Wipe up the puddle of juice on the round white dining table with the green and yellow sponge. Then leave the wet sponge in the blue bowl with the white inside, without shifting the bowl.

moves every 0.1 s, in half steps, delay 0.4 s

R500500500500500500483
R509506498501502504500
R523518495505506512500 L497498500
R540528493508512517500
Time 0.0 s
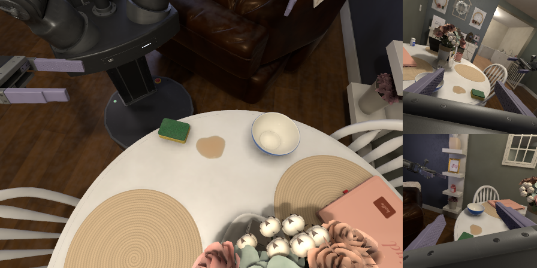C564 R435584326598515511516466407110e336520375 L548588396462510408408484537110e510553507

R553538490512516522500
R557548491513516526500
R557554494511518527500 L500500500
R555558498513518526500
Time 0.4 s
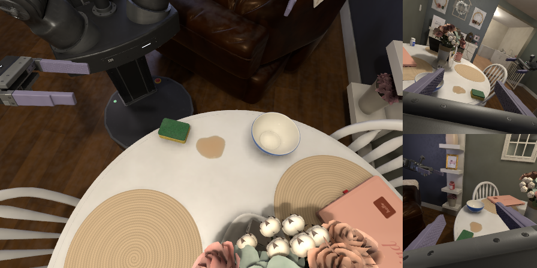C564 R440588325597522507514471405102e340517375 L548588396462510408408484536110e510553507

R552560501513518526500e639452501
R551564502511518527500e642464511
R545568505511518527500e624482512
R541568509510518526500e608494512
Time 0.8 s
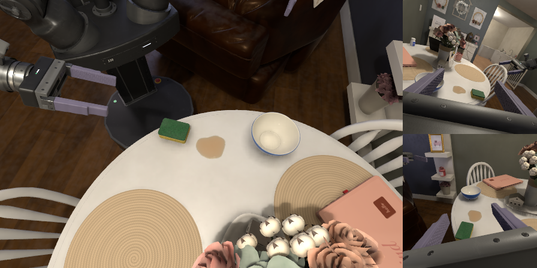C564 R453599324591541499506483402093e356510372 L548588396462510408408484536110e510553507

R535570512512518525500e600502515
R530572516512518525500e596508516
R526572517510518526500
R520574519510518526500
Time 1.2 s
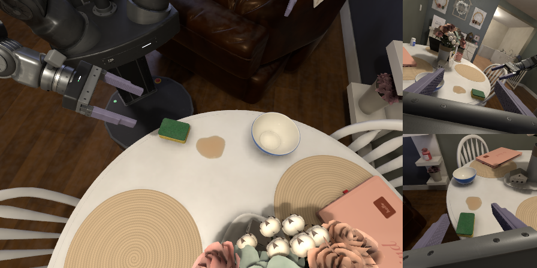C564 R464614326580559492496492400093e386505375 L548588396462510408408484536110e510553507

R516574521510518526500
R509560516507516523500
R504544513505512517500
R502524509502506509500
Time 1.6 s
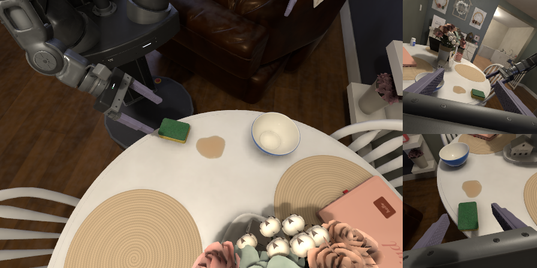C564 R470631330565575488483498401093e406508378 L548588396462510408408484536110e510553507

R500508503
hold
hold
hold
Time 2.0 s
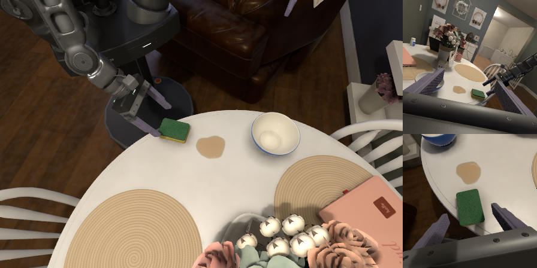C564 R472641332553583485474500403093e416512380 L548588396462510408408484536110e510553507

hold
hold
R496498501
hold
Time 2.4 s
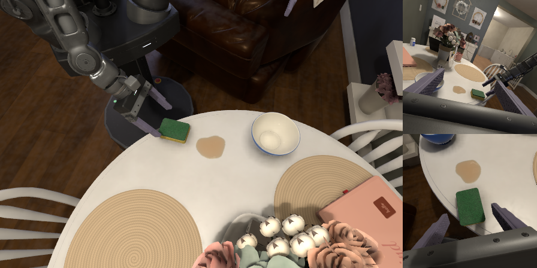C564 R472641332553583486474500403093e416512380 L548588396462510408408484537110e510553507

hold
R500502500
R510516496
R522532494
